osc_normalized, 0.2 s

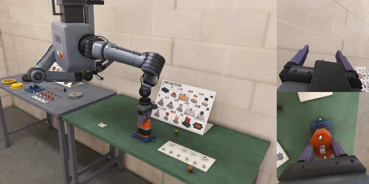R 314 -319 962, 0 0 -100, -94 -35 0, 55. L 328 233 1246, 86 0 51, 0 -100 0, 94. Base. Camera -401 -1396 1640, 49 80 -35, 85 -52 2

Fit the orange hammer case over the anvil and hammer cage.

[0.000, 0.000, 0.000, 0.000, 0.000, 0.000, -0.49, 0.000, 0.000, 0.000, 0.000, 0.000, 0.000, -1.00, 0.000, 0.000, 0.000]
